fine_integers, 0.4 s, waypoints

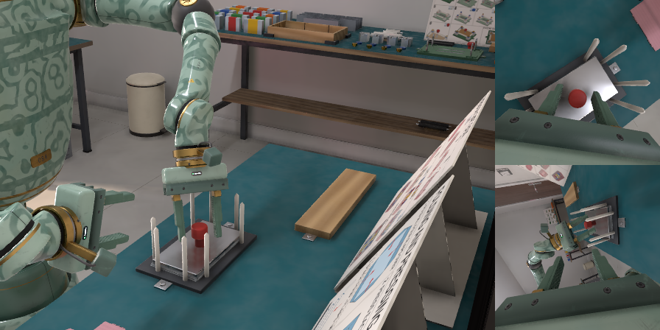R 515 -225 156, 7 95 -31, -3 -31 -95, 54. L 556 -55 49, 26 -32 -91, -77 -64 1, 54. Base. Camera 983 -849 583, -36 84 -41, 92 40 2
51547,-22539,15609,-18826,734,-508,5380,55570,-5482,4886,26256,-12287,5714,5424,0,0,0

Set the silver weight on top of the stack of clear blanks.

51541,-22538,15634,-18825,726,-518,5380,54367,-2790,10373,26244,-12280,5707,5424,-5,-6,0
